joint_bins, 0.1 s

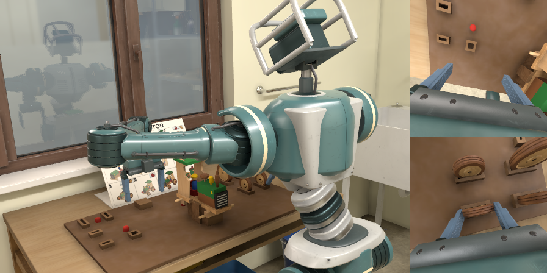R joints 81 65 -104 106 94 -45 -57, 453 -236 49, 19 42 -89, 98 0 21, 62. L joints 111 75 -113 120 94 -85 44, 377 330 164, 0 0 -100, 0 -100 0, 106. Torso joints 352. Base. Camera -710 852 640, 79 -55 -25, -58 -81 -4

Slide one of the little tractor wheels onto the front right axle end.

130 129 129 130 129 125 129 121 128 128 128 128 128 128 128 245 128 128 128 128
